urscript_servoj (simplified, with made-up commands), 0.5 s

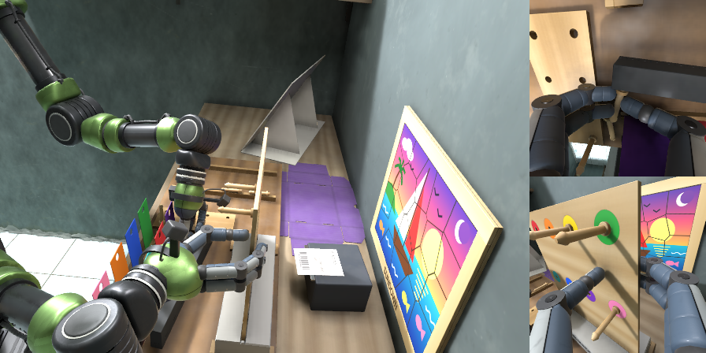R joints 41 20 87 94 -105 17, 636 -394 228, 91 41 0, 41 -91 0, 31, tips 0 -25 145, 12 24 147, -12 23 146. L joints -32 31 74 31 -96 111, 550 -122 30, 4 13 -99, -30 -94 -14, 5, tips 0 12 129, 12 -10 131, -12 -10 130. Torso joints 585. Base. Camera 565 -845 614, 16 85 -50, 99 -13 9
right: servoj([0.7136, 0.3481, 1.5172, 1.6484, -1.8275, 0.3051])
right: rq_move(193)
right: set_thumb([0.000, -0.025, 0.145])
right: set_index([0.012, 0.024, 0.147])
right: set_middle([-0.012, 0.023, 0.146])
left: servoj([-0.5658, 0.5470, 1.2969, 0.5409, -1.6670, 1.9308])
left: rq_move(245)
left: set_thumb([0.000, 0.012, 0.129])
left: set_index([0.012, -0.010, 0.131])
left: set_middle([-0.012, -0.010, 0.130])
set_torso([0.585])
set_base([0.000, 0.000, 0.0000])

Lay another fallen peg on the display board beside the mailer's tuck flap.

right: rq_move(194)
right: set_index([0.012, 0.023, 0.147])
left: servoj([-0.3704, 0.4550, 1.4722, 0.6243, -1.7474, 1.9322])
left: rq_move(248)
left: set_thumb([0.000, 0.011, 0.129])
left: set_middle([-0.012, -0.010, 0.131])
set_base([0.000, 0.000, -0.0003])
